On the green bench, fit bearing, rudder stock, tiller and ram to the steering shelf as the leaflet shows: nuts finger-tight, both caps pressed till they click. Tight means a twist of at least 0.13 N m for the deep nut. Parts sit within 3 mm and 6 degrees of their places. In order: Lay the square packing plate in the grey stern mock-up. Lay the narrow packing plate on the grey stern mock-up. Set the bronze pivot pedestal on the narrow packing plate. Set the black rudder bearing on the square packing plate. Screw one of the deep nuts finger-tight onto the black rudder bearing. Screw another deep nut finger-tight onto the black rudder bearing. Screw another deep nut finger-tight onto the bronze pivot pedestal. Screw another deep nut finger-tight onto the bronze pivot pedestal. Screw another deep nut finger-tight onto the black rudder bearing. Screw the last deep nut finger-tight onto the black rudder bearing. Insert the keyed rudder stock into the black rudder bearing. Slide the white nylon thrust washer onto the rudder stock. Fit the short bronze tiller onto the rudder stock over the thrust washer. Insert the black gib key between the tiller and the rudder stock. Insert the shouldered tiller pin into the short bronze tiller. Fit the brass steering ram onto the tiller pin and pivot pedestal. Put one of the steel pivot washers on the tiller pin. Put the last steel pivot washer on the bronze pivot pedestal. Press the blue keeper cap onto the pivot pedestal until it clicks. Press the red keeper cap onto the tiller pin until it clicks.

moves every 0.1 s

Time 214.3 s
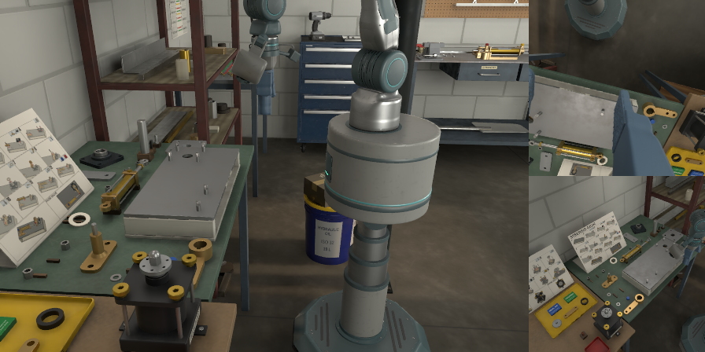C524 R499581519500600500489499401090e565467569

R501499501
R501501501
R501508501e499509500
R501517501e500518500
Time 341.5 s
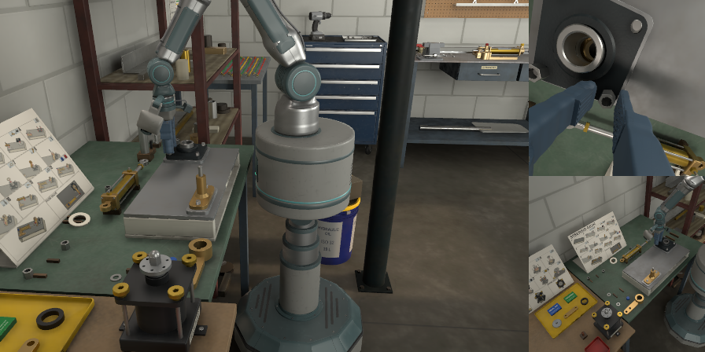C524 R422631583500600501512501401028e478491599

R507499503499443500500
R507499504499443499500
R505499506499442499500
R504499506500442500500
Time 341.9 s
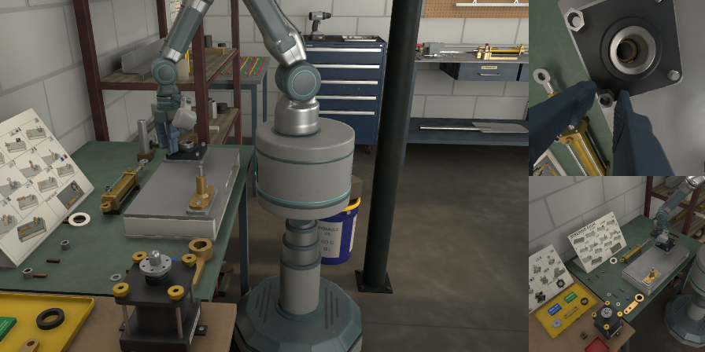C524 R424631584500600500584500446028e479490600

R503499507500443500500
R502499507500443500500
R500501507499442499500
R498503506500442499500
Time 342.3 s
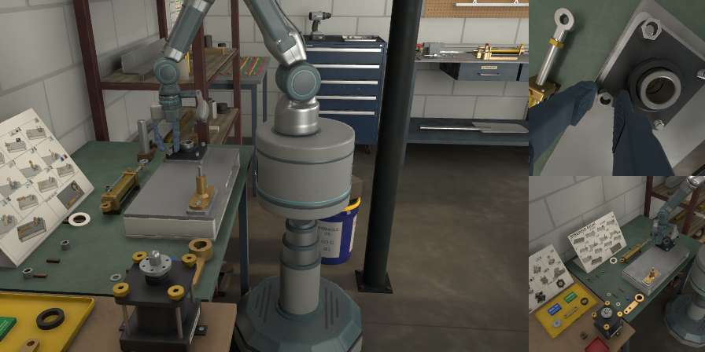C524 R425632587500600500595500530028e479490602

R496503504500443500500
R496502502499447500472
R498500502500466500500
R499500501
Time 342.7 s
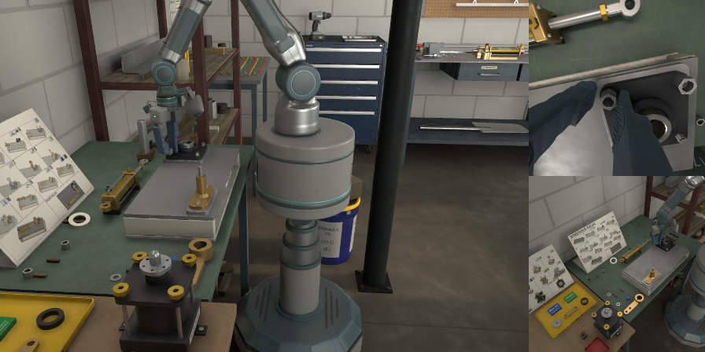C524 R423633588500600500552500585022e477491602

hold
hold
hold
hold
R501499500499500501500
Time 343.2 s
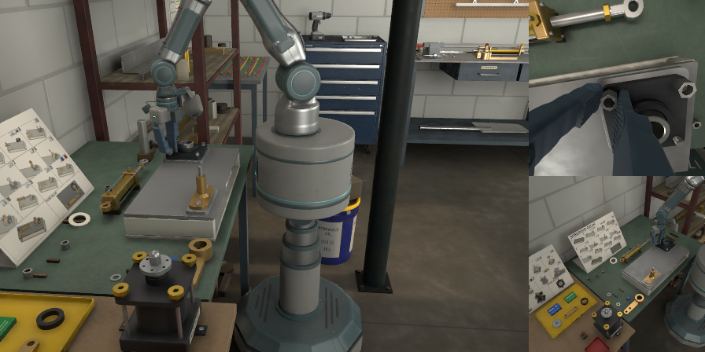C524 R423633588500600500551500586020e477491602

hold
hold
R502499499500525501500
R504499498500549501500
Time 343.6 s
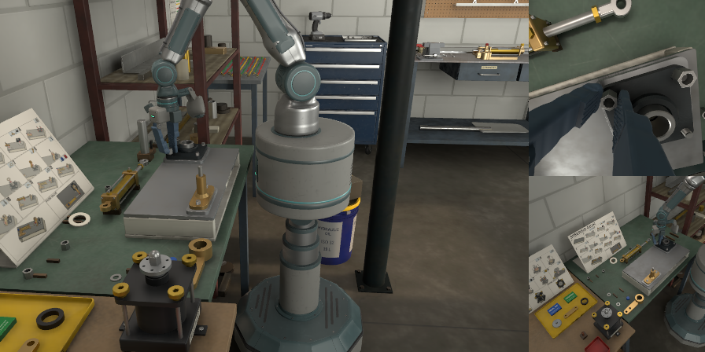C524 R423633588500600500563500578020e477491602

R504499497500557501500
R503499497499557500500
R502499497499558501500
R501499497500558501500
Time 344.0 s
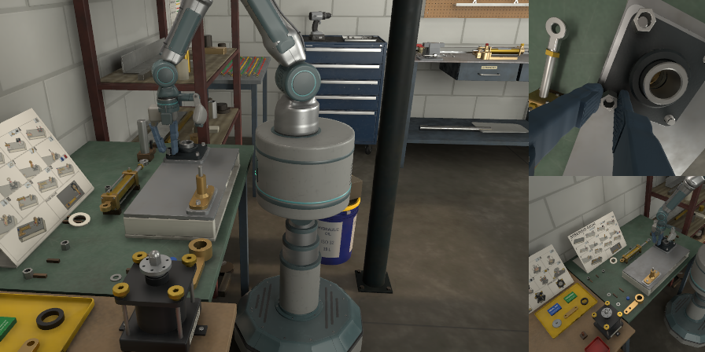C524 R424633586500600501600500502020e478491601

R501499497500558501500
R500499497500558501500
R499499498500558501500
R499499498500557500500
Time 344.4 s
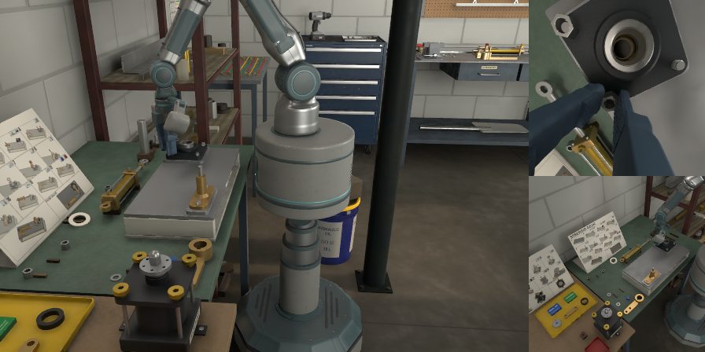C524 R423633584500600500557500418018e477492600

R499499499501557500500
R498499500501558501500
R498499501501558501500
R498499501501558500500
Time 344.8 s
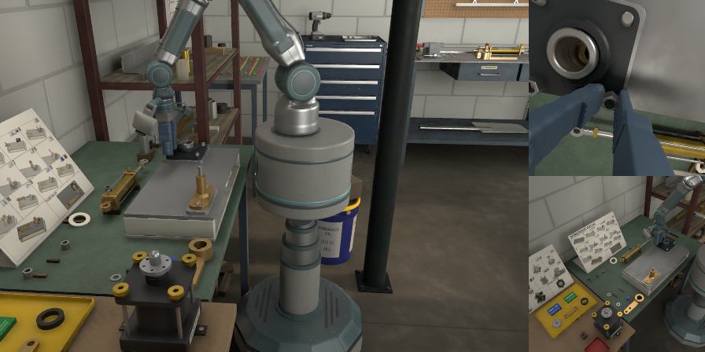C524 R421633584500600499474499404018e476492600

R498499502502558500500
R499499503502558500500
R500499504502558500500
R500499505502558499500
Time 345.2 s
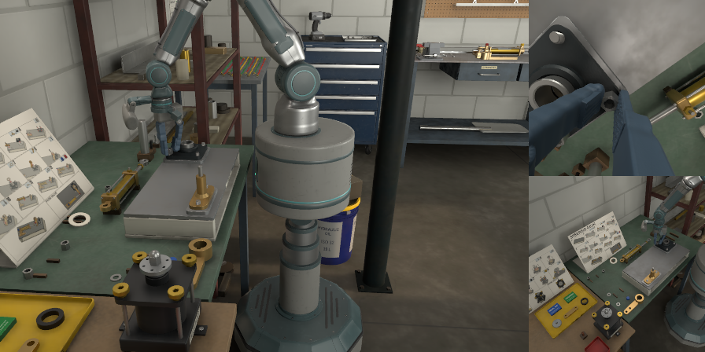C524 R419633585500600499409499459018e475493600

R501499505502558499500
R502499505501557499500
R503499505501557499500
R504499505501558499500
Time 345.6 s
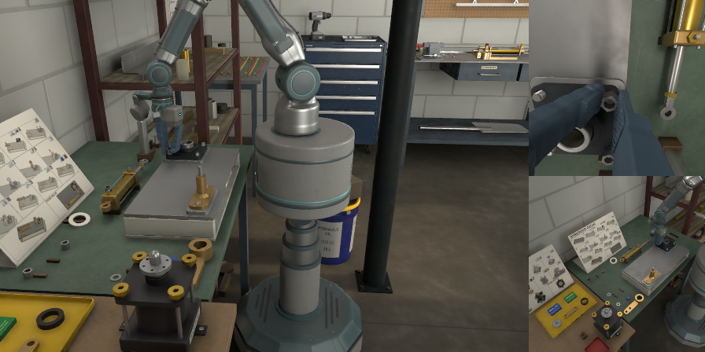C524 R419633587499600499410500543018e475492601

R505499504501558499500
R506499504501554499510
R504498503501533498500
R503498502500511498500
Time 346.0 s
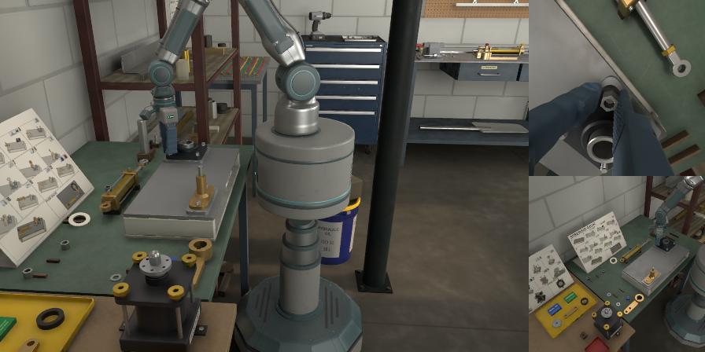C524 R420633588500600499453500588028e476492602

R502498501500502499500
hold
hold
hold
hold
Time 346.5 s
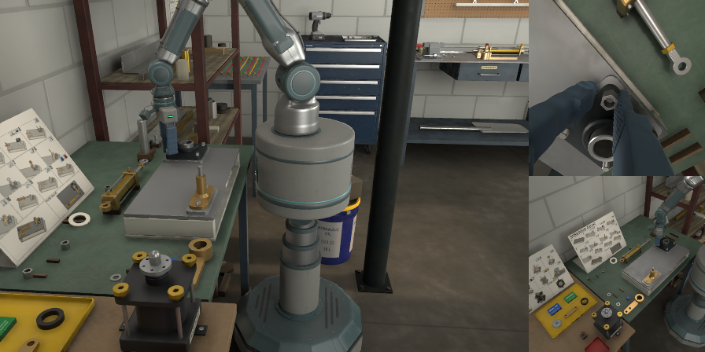C524 R420633588500600500453500588028e476492602

R498498500500475500500
R496496499499451500500
R496494497499443500500
R498494495499443500500
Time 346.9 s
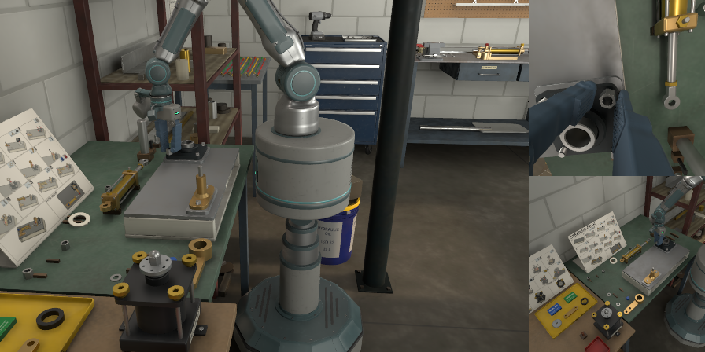C524 R419632587501600500413501548028e476492602

R500495494499443500500
R501497494499443500500
R502499495499443500500
R504499495499443500500
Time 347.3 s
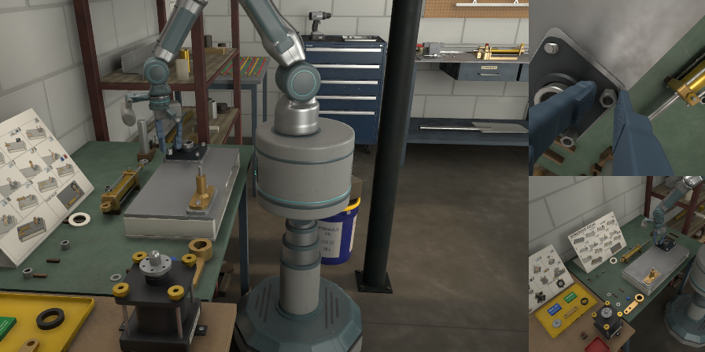C524 R419631584501600500411501455028e476492600

R505499496499443500500
R506499497499443500500
R506499498499443500500
R507498499499442500500
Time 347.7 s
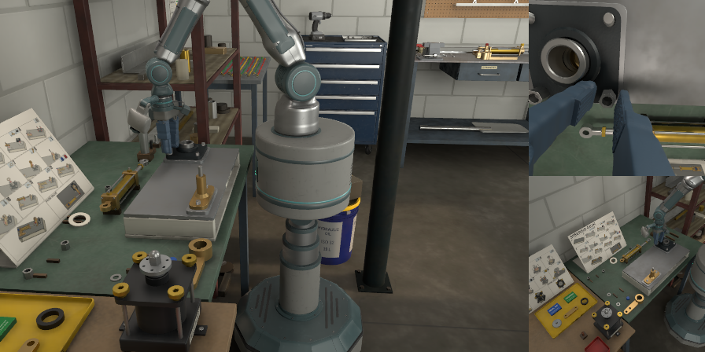C524 R421631583501600501467501406028e477492599

R507498500499442500500
R507499502499443500500
R507499503500443500500
R507499504500443500500
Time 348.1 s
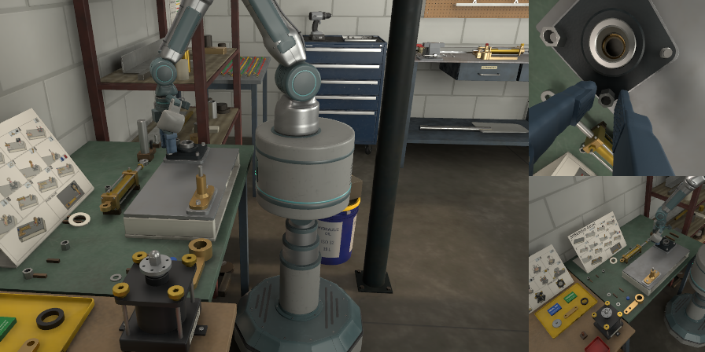C524 R423631583500600501551501414028e479491600

R505499505499443499500
R504499507499443499500
R503499507500443500500
R502499507500443500500
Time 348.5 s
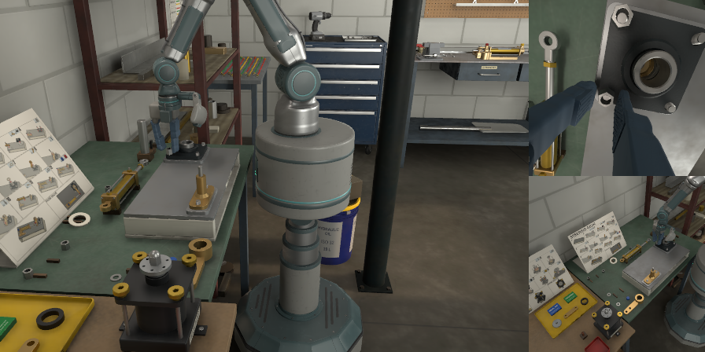C524 R425631586499600500600501494028e480490601

R501501507500443500500
R499503507500443500500
R497504504500443500500
R496503502500447499472
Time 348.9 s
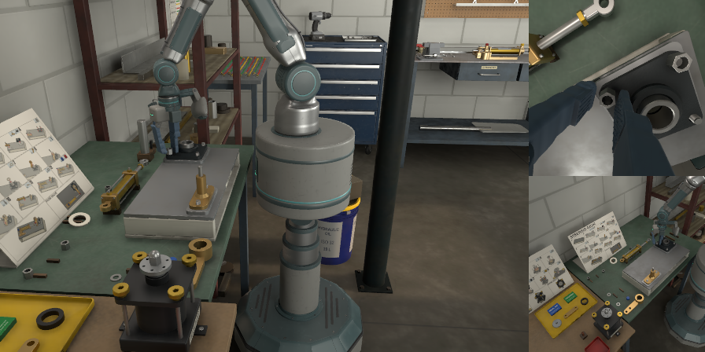C524 R424633588499600500576501565028e478491602

R497502502500467500500
R499500501500488500500
hold
hold
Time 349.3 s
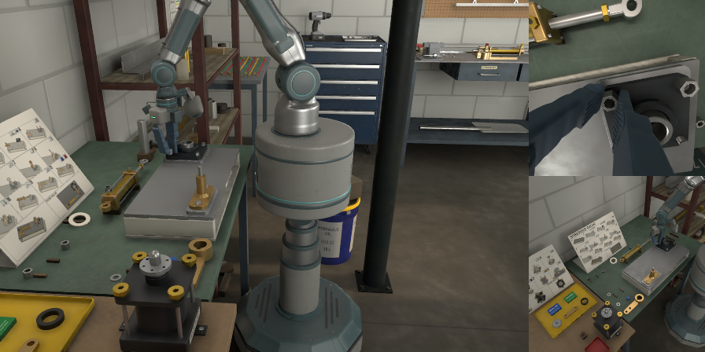C524 R423633588500600500553500585018e477492602

hold
hold
hold
R503498500500524501500
R504498498500547501500
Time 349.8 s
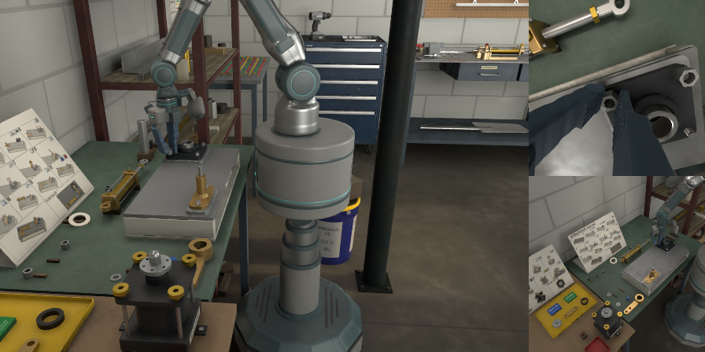C524 R423633587500600500572500569018e477491601

R504498498500556501500
R504498497500556501500
R503498497500556501500
R502498497500557501500
